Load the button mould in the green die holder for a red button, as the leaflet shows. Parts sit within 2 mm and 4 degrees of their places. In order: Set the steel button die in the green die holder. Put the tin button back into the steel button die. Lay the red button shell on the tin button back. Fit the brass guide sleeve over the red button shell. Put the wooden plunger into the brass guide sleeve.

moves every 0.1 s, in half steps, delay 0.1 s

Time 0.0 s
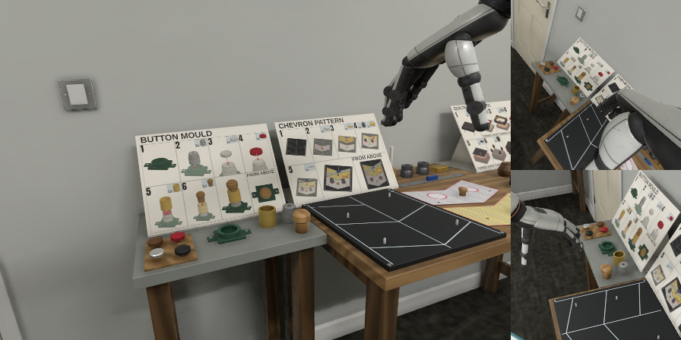C515 R583517393500600501439499579137t521485675i530648677m506649678r482650673l460647646e561459278

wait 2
Ri501500500m501500500r500485502l500497502
Ri503500500m502500500r501441491l502469509
Rm503500500r502417458l509424494
Ri502501500r503434425l510416453
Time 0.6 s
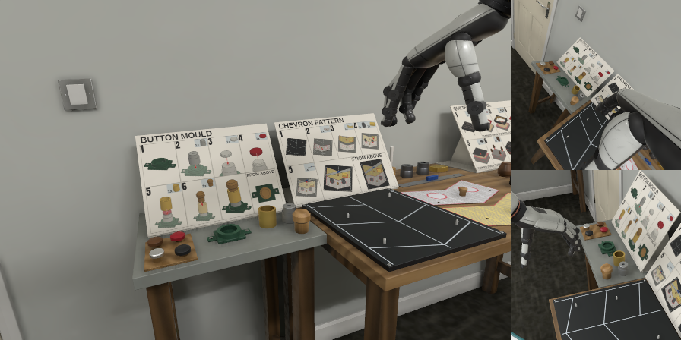C515 R583517393500600501439499579137t521485675i533648677m508649678r483585658l464604654e561459278

Rr502472437l506450436
Rr501496470l501489454
Rl500502481
Ri501499500r500500497l501501494
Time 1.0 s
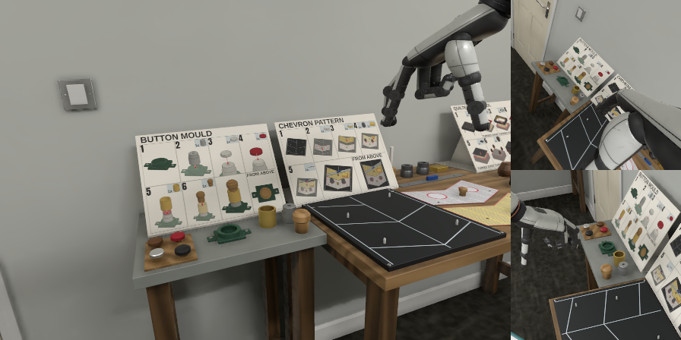C515 R583517393500600501439499579137t521484675i533648677m509649678r485557596l469554590e561459278

R498500501t500506502i501494501m500494500l501501496
R493504504500502500500t500511501i500490500m500488500
R482512514500506500500t500511501i500494499m500488500
R469522527500510500500t500511500i500496498m500488500
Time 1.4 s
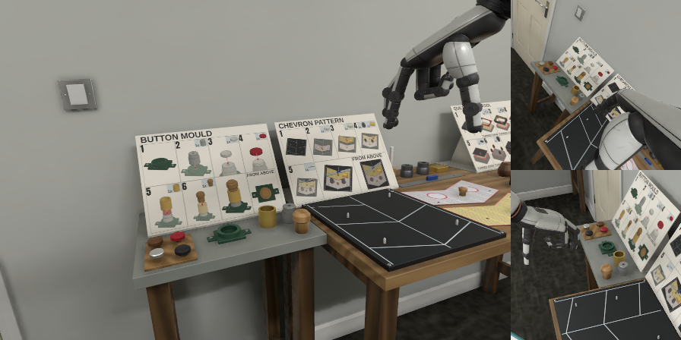C515 R582518394500600500440499580123t522493677i533636680m509640678r485557594l470556585e561459278

R454534541500518500500t500511500i500493499m500488500
R439542553502526499500t500511500i500489500m500488500
R429548559502530499500t500511500i500489500m500488500
R427548559504534498500t500511500i500489500m500488500
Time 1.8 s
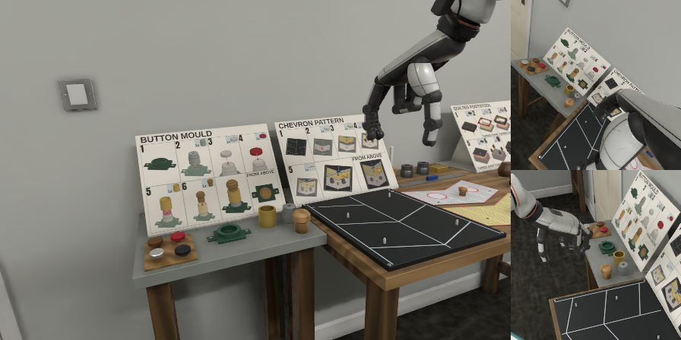C515 R572526403500600499453501588097t522507677i533626678m509624678r485557594l470556585e561459279

R431548559504536500500t500510500i500489500m500495500
R433546559506538499500t500502500i500496500m500495500
R434548556504538500500t500503500i500496500
R435544553504536500500t500503500
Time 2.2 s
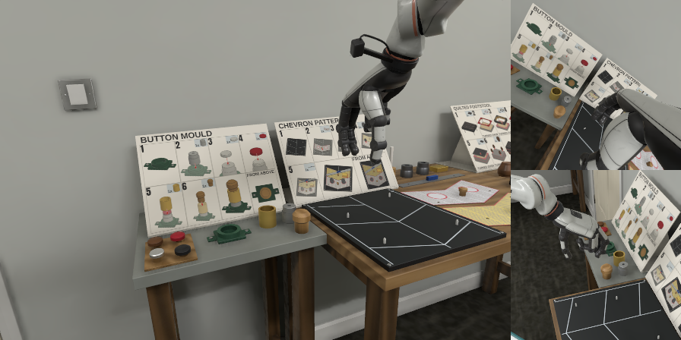C515 R557537416500600498479502598078t522516677i533615678m509615678r485557594l470556585e560459283

R438544554506534499500t500507499i500496499m500497499r500501499l500500499
R439544553506534499500t500502500i500499500m501500500r500501500l501500500
R435548553504536500500i500501500m500501500r500500501
R432550557502536499500
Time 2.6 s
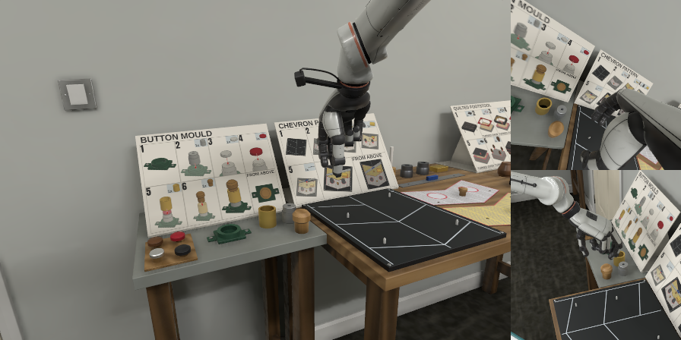C515 R542549429499600499509501600071t522520677i533613678m509613678r486557594l470556585e557461297

R431552559504534498500
R432556561504532498500
R435556558504528498500
R442552550502520499500
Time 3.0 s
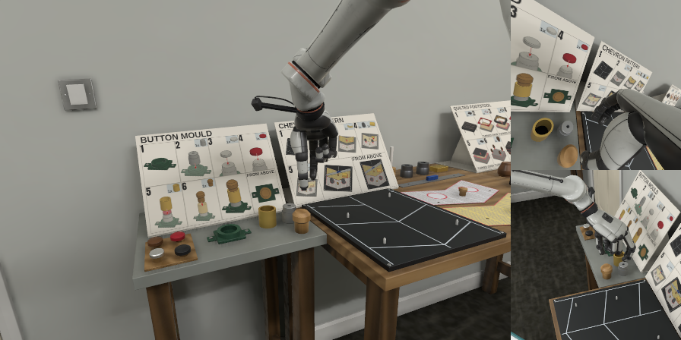C515 R529559441500600499531501595072t522520677i533613678m509614678r486557594l470556585e551466310

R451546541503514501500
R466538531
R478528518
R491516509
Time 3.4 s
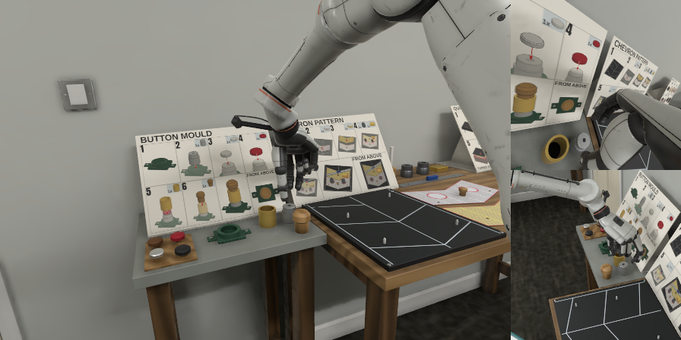C515 R520569449500600499539501592072t522520677i533613678m509614678r486557594l470556585e544474323

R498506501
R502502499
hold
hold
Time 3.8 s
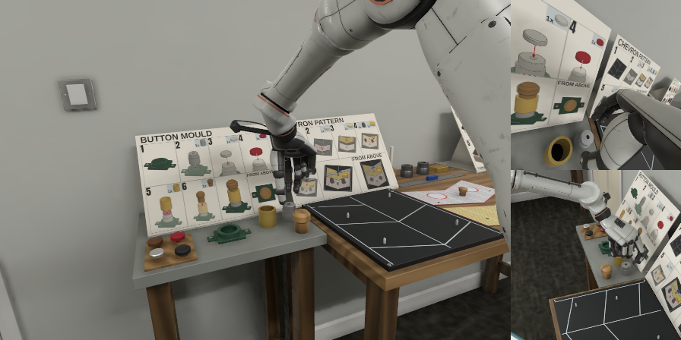C515 R519571450500600500539500592072t522520677i533613678m509614678r486557594l470556585e543475324

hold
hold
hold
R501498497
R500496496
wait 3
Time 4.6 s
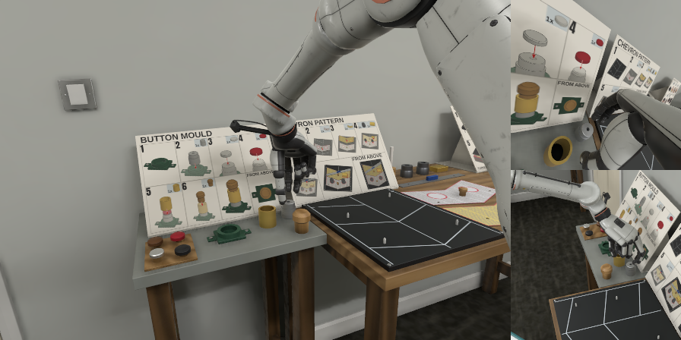C515 R519571450500600500539500592072t522520677i533613678m509614678r486557594l470556585e543475324

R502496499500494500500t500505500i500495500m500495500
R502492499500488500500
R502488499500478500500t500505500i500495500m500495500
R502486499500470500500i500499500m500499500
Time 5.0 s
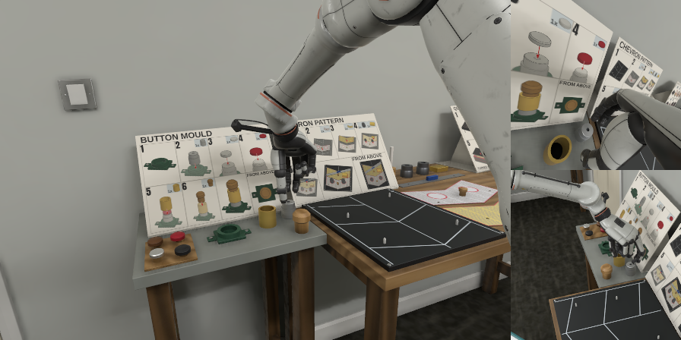C515 R519570450500600500532500595064t522524677i533609678m509609678r486557594l470556585e544475324

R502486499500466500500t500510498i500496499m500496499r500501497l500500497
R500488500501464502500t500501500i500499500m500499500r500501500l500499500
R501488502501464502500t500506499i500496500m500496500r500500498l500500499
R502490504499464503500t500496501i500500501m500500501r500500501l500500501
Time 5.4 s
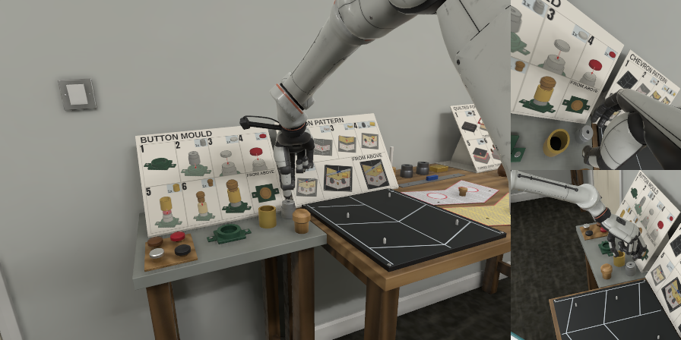C515 R519568450501600500507500600056t522529676i533606678m509606677r486557593l470555584e547473322

R503496505499464503500
R503502505501464502500
R501504506501464502500r500500501
R501504506499464503500
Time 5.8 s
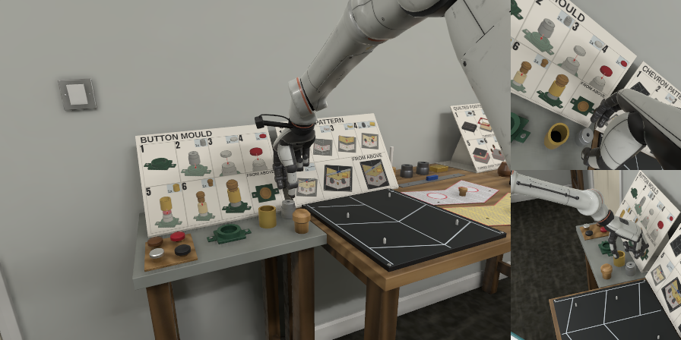C515 R519568452501600500479500598058t522527677i533606678m509606678r486557593l469555584e550473323

R503506505499464503500
R502508504501464502500
R501508502501464502500
R501506502499464503500
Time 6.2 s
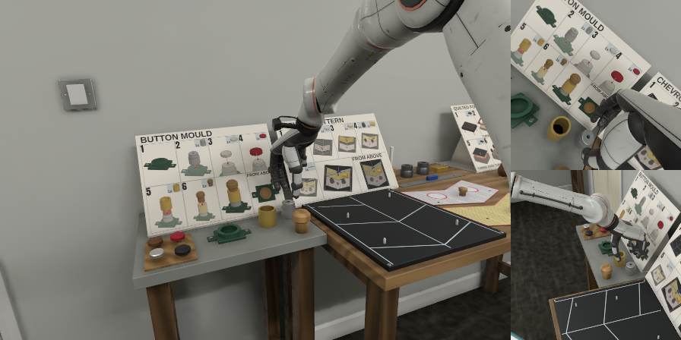C515 R519569453501600500453500588058t522527677i533606678m509606678r486557594l469555584e552476327

R502506504499464503500
R500508504499464503500
R501508502499464503500
R501508502499464503500
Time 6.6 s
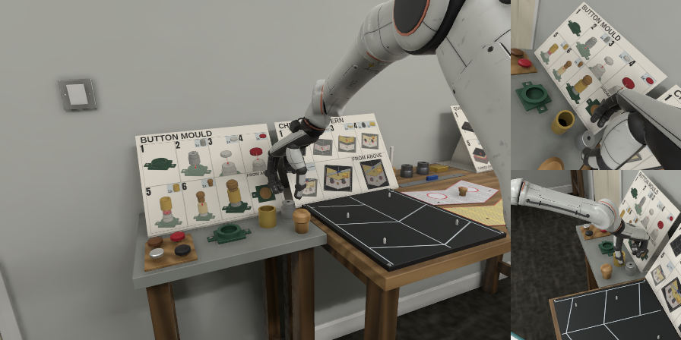C515 R519571454501600500431500572058t522527677i533606678m509606678r486557594l469555584e554480333

R501510502499464503500
R501512502498466501500
R502510504498468501500
R501512502498470501500
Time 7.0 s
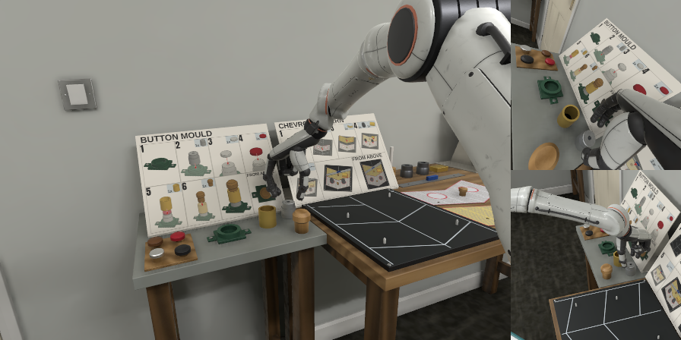C515 R519573455500600501414500551058t522527677i533606678m509606678r486557594l469555584e556487340

R501520502498480501500
R500528504498488501500
R501536502
R502540499
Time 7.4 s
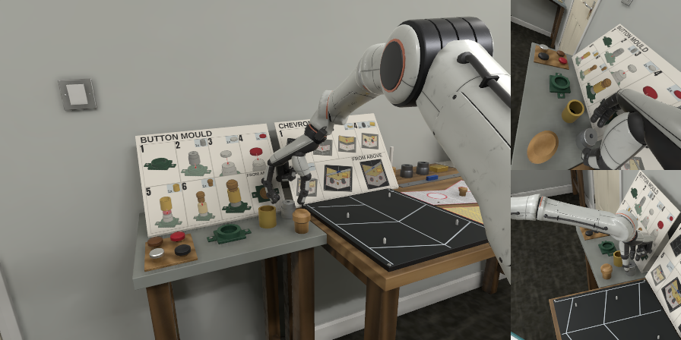C515 R519578457500600500408500538058t522527677i533606678m509606678r486557594l469555584e557495347

R501528497
R499512498
R499504498
hold
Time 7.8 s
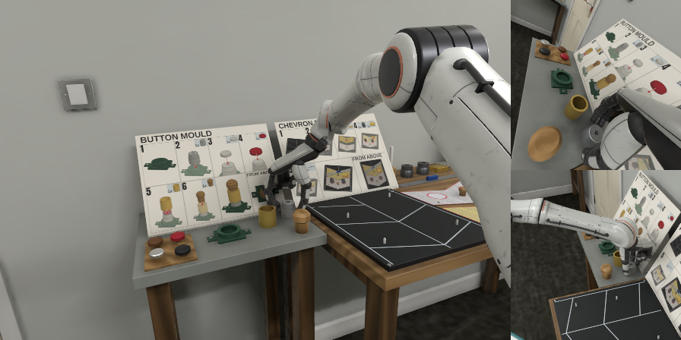C515 R519584456500600500408500538058t522527677i533606678m509605678r486557594l469555584e557497348

Rm500501500
hold
Rt500504500i500496500m500497500
Rt500506500i500494500m500495500
Ri500494500m500495500
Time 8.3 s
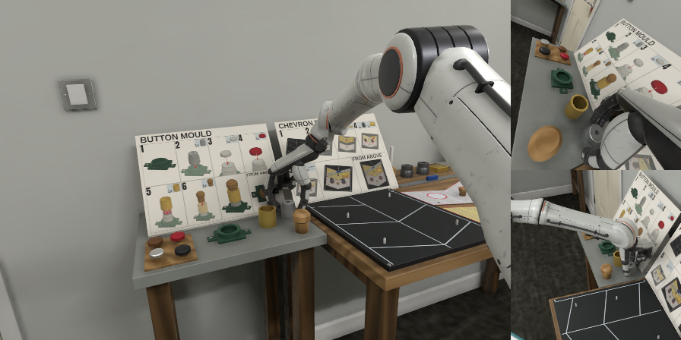C515 R519584457500600500408500538054t522529677i533603678m509604678r486557594l469555584e557497348

Rt500505500i500494500m500495500
Rt500504500i500494500m500495500
Rt499500500i500494500m500495500
Ri500494500m500495500
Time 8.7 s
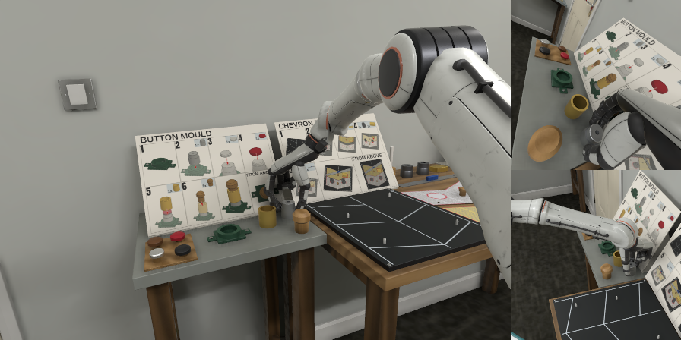C515 R519584457500600500408500538042t522533677i533595678m509597678r486557594l469555584e557497348

Ri500498500m500495500
Ri500499499m500495500
Rm500499500
Rt501514497i499491498m500496498r500500498l501500499
Rt502523495i499487497m500491496r500500496l501501496
R501496497t502524494i499487497m500490496r500500496
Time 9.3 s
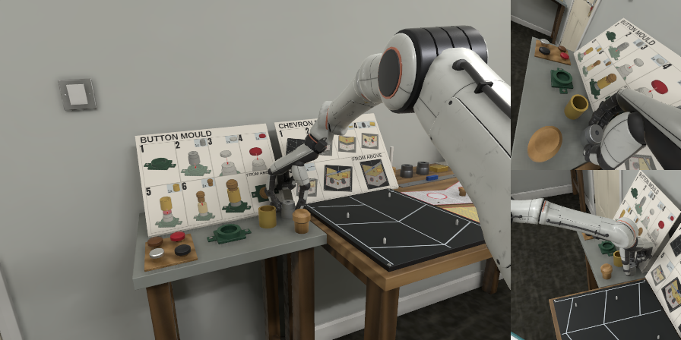C515 R519584457500600500408500538037t521534677i534592678m509592678r486557593l470556584e557497348

R501492497i498487496r500500496l501501496
R501486497m499490496r500500496l501501497
R498466496t502524494i497486496m499489496r500501496l501501497
R493444495t503527493i498484496m499488495r500501496l500501497
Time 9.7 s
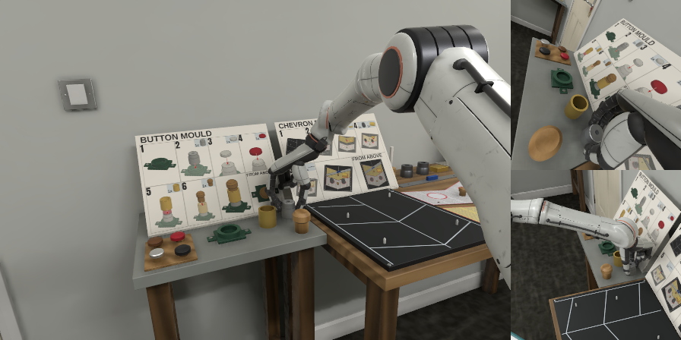C515 R520583456500600499408500538035t521535676i534592678m509591678r486557587l470557578e557497348

R480418488502502499500t503530492i498483495m500487495r500501496l500501497
R467410479500504500500t503532491i497482495r500501496l500501497
R443422464500504500500r500501496l500501497
R425452453500506500500r499501497
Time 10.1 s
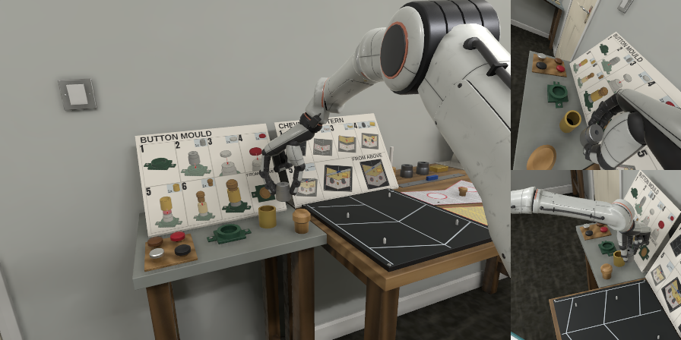C515 R514567453500600500408500540035t521535677i534592679m509590677r486559582l469559574e555491343

R412480446500506500500
R410500442500506500500r499502499
R410520442500504500500
R415530447500504500500
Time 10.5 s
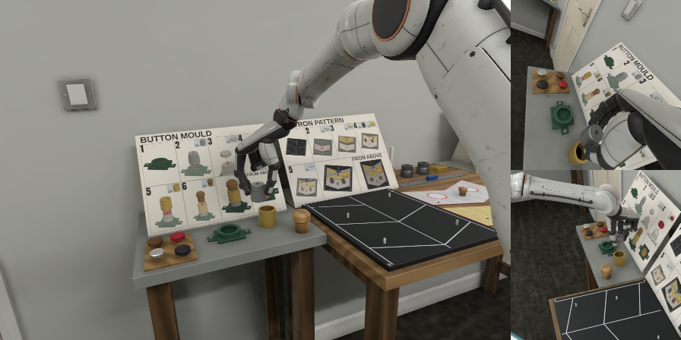C515 R495565442500600500410500545035t521535677i534592679m509590678r485560580l469559573e549481334

R423536449
R435534457
R452530468
R467522479
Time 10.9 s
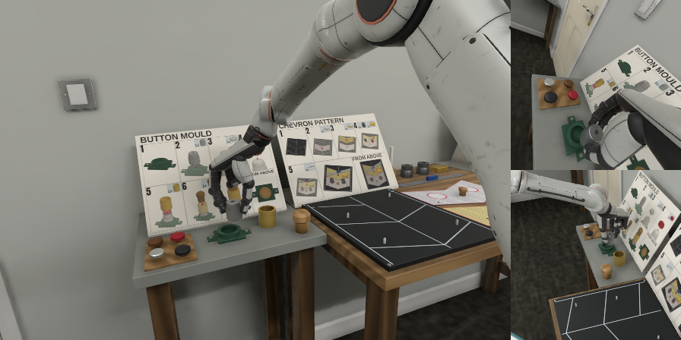C515 R479574432501600500411501546035t521535677i534592679m509590678r485561580l469559573e543478329

R485512488
R495504494
R499498498501502502500
hold
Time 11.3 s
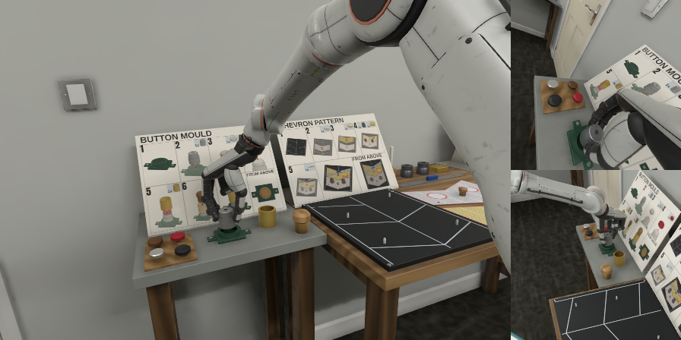C515 R476577430500600500411500546035t521535677i534592679m509590678r485561580l469559573e541479328

hold
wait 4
R499496503
R497498504
R499500503
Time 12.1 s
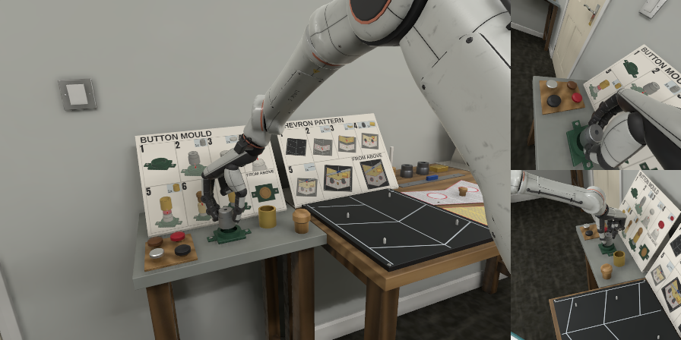C515 R476577431500600500412500547035t521535677i534592679m509590678r485561580l469559573e541479328

R500500500
R502502499
R501504497
R501508497
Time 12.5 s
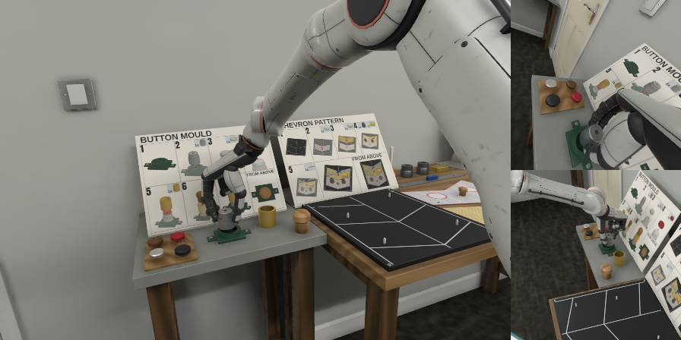C515 R475578431500600500412500547035t521535677i534592679m509590678r485561580l469559573e540479329

R501508497
R501510497
hold
R501512497
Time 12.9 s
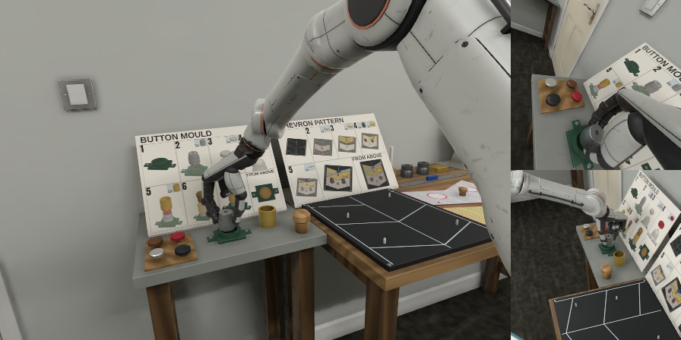C515 R475579431499600500412499547035t521535677i534592679m509590677r485561580l469559573e540479329

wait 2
R501508497
R501504497
R501496497
R501490497
R501486497
R501486497
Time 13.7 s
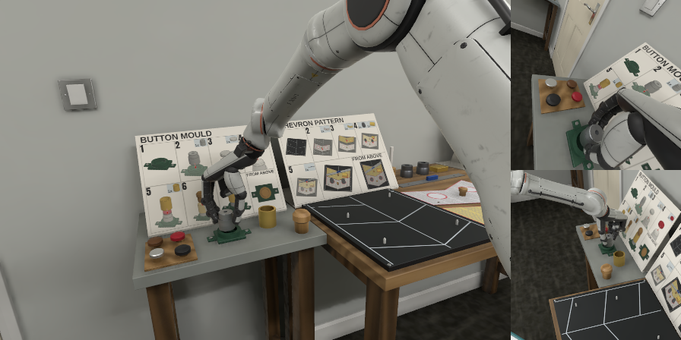C515 R475579431500600500412500547035t521535677i534592679m509590678r485561580l469559573e540479329

R502488499
hold
hold
hold
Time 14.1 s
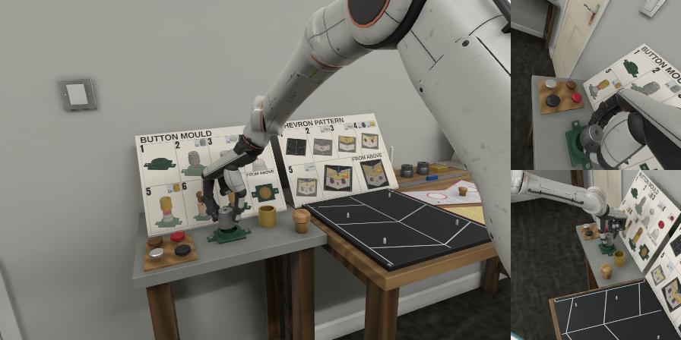C515 R475578431500600500412500547035t521535677i534592679m509590678r485561580l469559573e541479329

hold
R498496501
R497498504
hold
R500500500
R502500499
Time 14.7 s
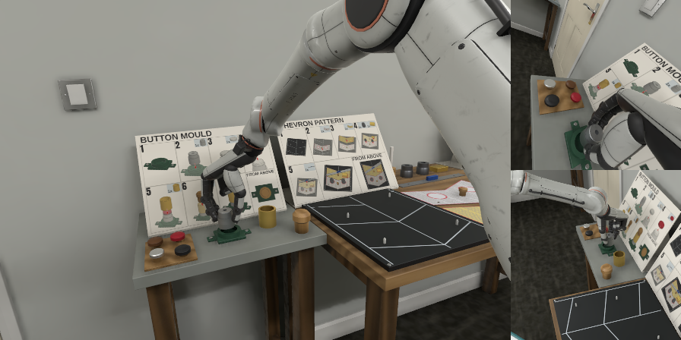C515 R475578432500600500412500547035t521535677i534592679m509590678r485561580l469559573e540480329

R501504497
R501506497
R501510497
R501512497
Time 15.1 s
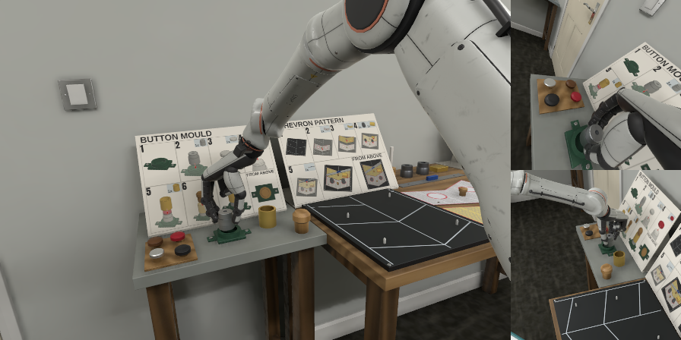C515 R475579432500600500412500547035t521535677i534592679m509590677r485561580l469559573e540480330

R501512497
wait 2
R501510497
R501506497
R501498497
R501490497
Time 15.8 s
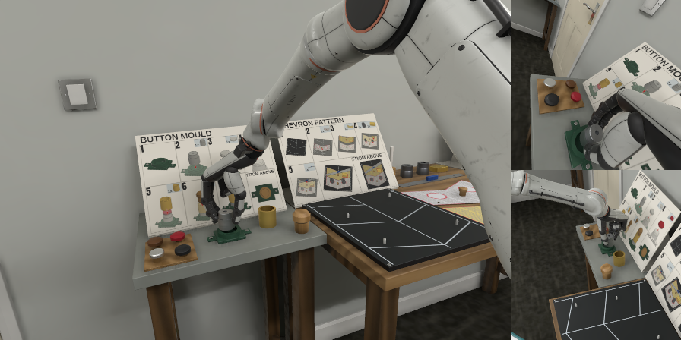C515 R475579432499600500412499547035t521535677i534592679m509590677r485561580l469559573e540480330

R501488497
R501486497
hold
hold
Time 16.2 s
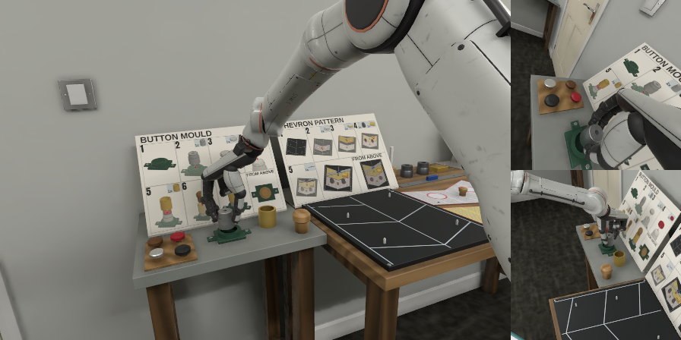C515 R475578432500600500412500547035t521535677i534592679m509590678r485561580l469559573e540480329

hold
Rt504532491i497481494r500501499l500500499
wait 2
R501494502
R497496504
R499498503
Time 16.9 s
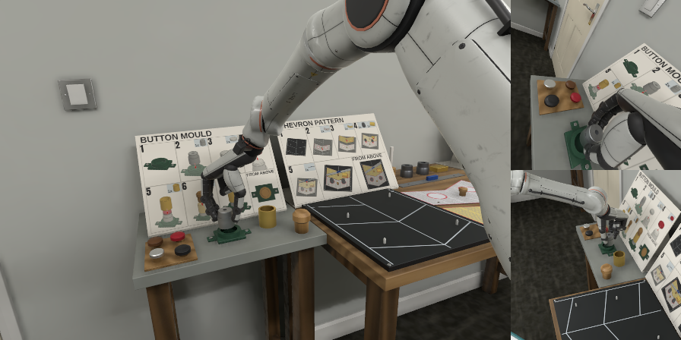C515 R475578432500600500412500547035t521535677i534592679m509590678r486561579l468559572e540480329

R500500500
R502502499
R501504497
R501506497
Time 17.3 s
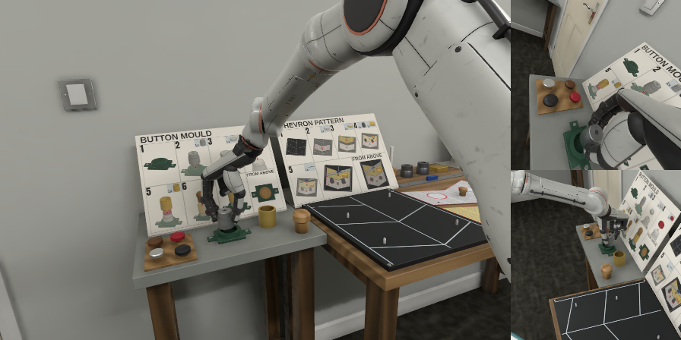C515 R475579433500600500412500547035t521535677i534592679m509590678r486561579l468559572e540480330

R501510497
R501512497
R501514497
hold
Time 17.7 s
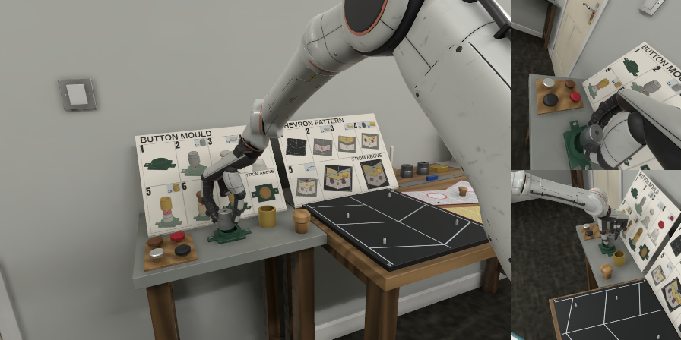C515 R475579433499600500412499547035t521535677i534591678m509590677r486561579l468559572e540481330

hold
R501504497
R501494497
R501490497
R502486495
R506486490
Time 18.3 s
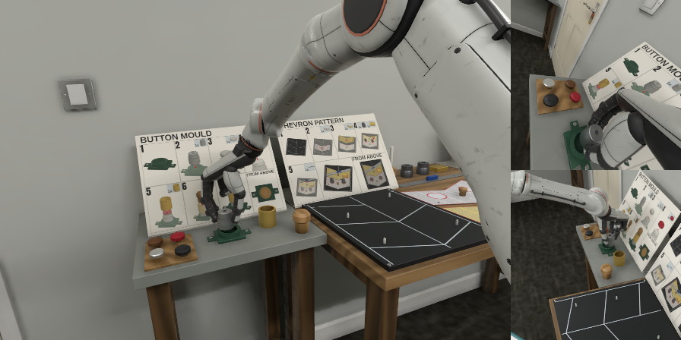C515 R475579433500600500412500547035t521535677i534592679m509590677r486561579l468559572e540481330

R511488486
R511494486
R507496487
hold
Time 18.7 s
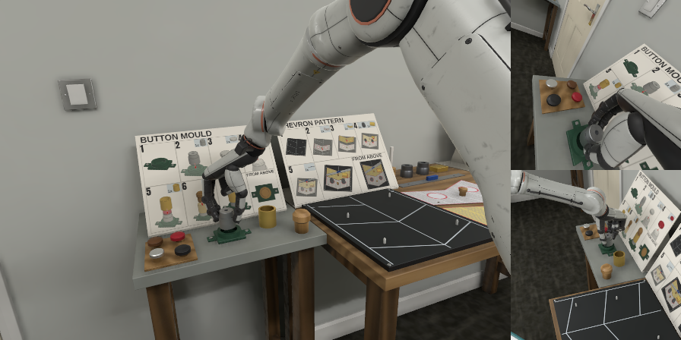C515 R476578430500600500412500547035t521535677i534592679m509590677r486561579l468559572e541478328

hold
hold
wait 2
R501498497
R503500496
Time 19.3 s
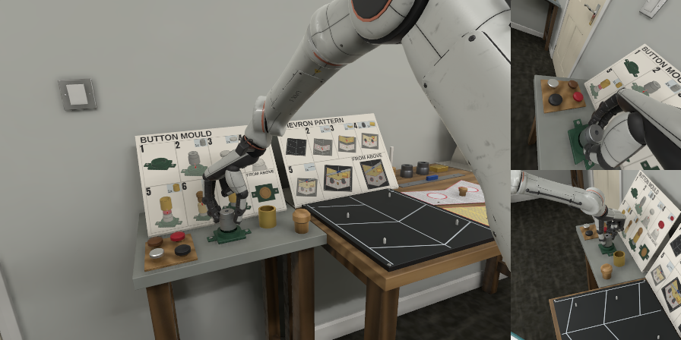C515 R477578430500600500412500547035t521535677i534592679m509590677r486561579l468559572e541478327

R503504496
R502506499
R502508499
R501508497
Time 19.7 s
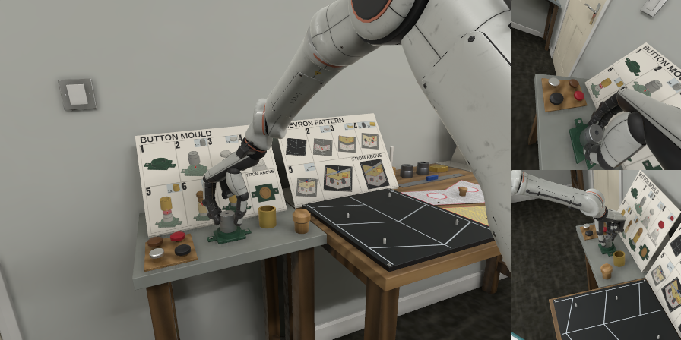C515 R477580429500600500412500547035t521535677i534592679m509590677r486561579l468559572e541478328

R501504497
R499502498
hold
hold
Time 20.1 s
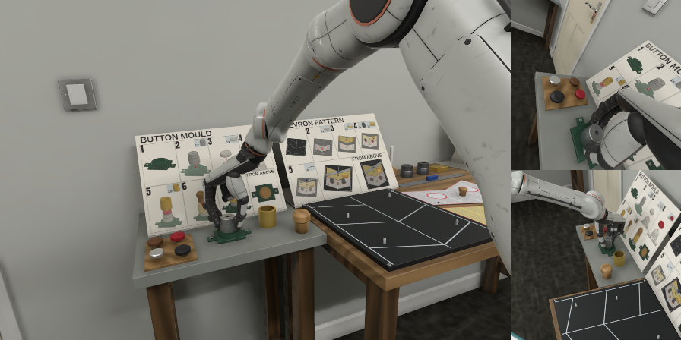C515 R477582429500600500412500547035t521535677i534592679m509590677r486561579l468559572e541479328

hold
R502498499t502517496i498490497m500494498
R502500499t499500500i500499500m500499500
Rt500499500i500501500m500501500
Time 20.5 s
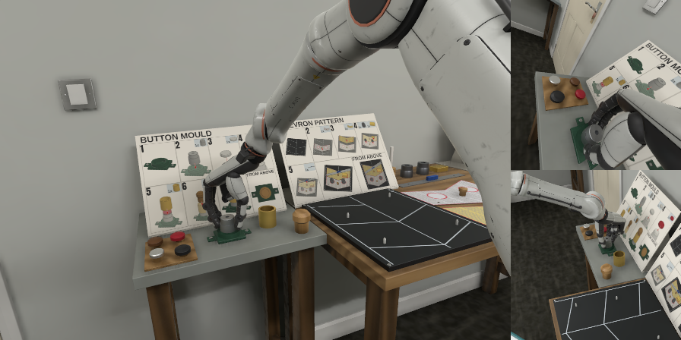C515 R477582430500600500412500547035t521535677i534592679m509590678r486561579l468559572e541479329

R501496497t500499500i500502500m500502500
R501494497t500499500i500502500m500502500
R500488496t500498500i500502500m500502500
R493474490t500493499i500510499m500510499r500498505l501498505
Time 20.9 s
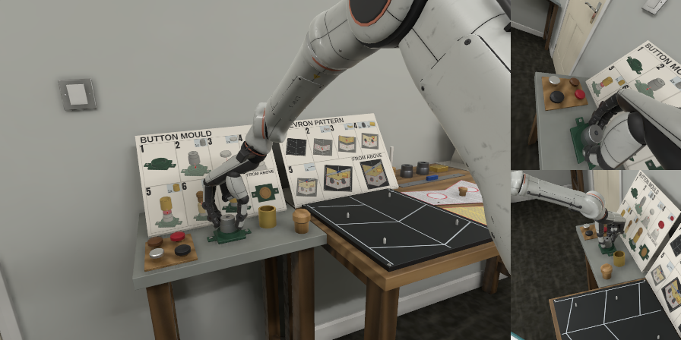C515 R477581429500600500412500547041t521532677i534595679m509593678r486561579l468559572e541479328

R480460483t500491500i499512500m500513500
R457456468t500496500i499509500r500497509l501498508
R435462452t500501500i500503500r500499506l501499505
R423474440r500500505l500500504
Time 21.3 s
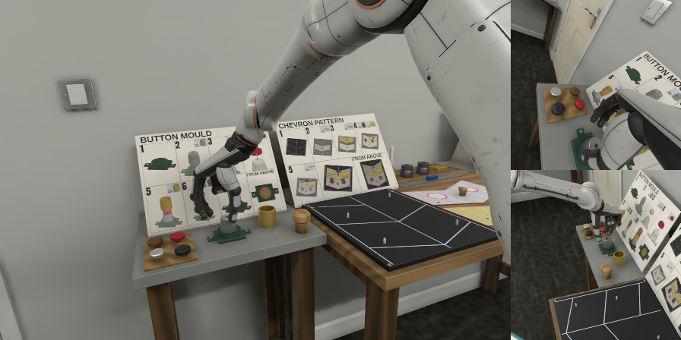C515 R470574424500600500412500547060t521525677i533606679m509606678r486558587l469556579e540476325

R419482438r500500503l501500502
R416490437r500500503l501500502
R418498441l501500502
R425508444r500499502l500499502
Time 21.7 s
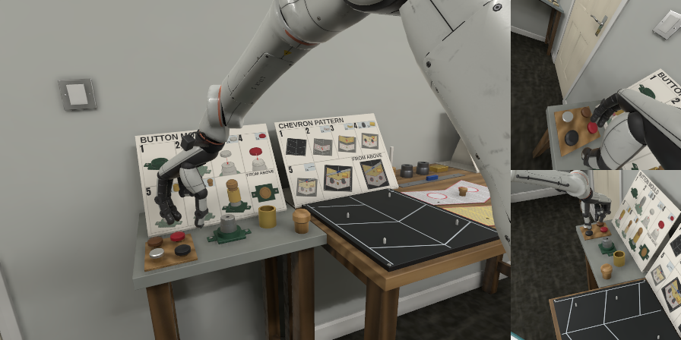C515 R452571411500600500412500547058t521527677i534606678m509606678r486558592l470556583e535473318

R434514450
R451520462
R470522477
R487518488l501500500
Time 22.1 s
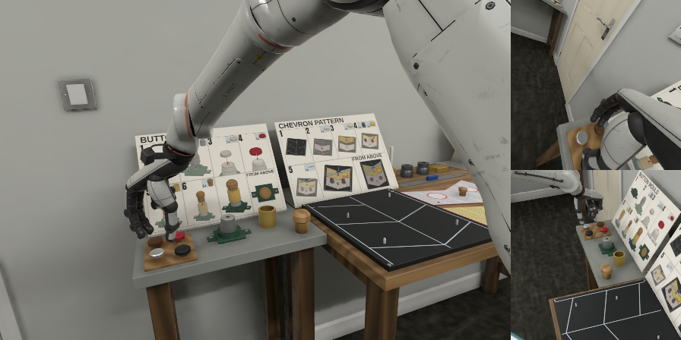C515 R439575402501600500412501547058t521527677i534606678m509606678r486557593l469555584e530474315

R497510495
R502504499
hold
hold
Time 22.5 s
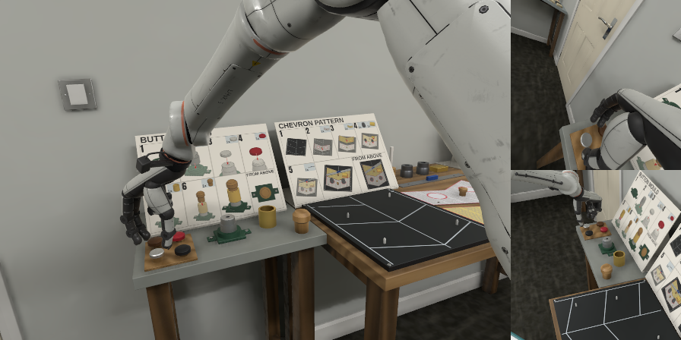C515 R437577401500600500412500547058t521527677i534606678m509606678r486557593l470555584e528474315

hold
hold
hold
R503498501
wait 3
R502504499t500505500i500494500m500495500
R502514499
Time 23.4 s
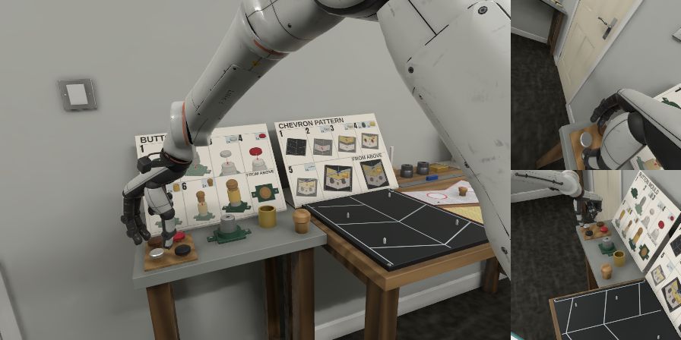C515 R437577401500600500412500547058t521527677i534606678m509606678r486557593l470555584e528474315

R504526498t500505500i500494500m500495500
R502534499t500504500i500494500m500495500
R502528499t500504500i500494500m500495500
R501516497t500504500i500494500m500495500
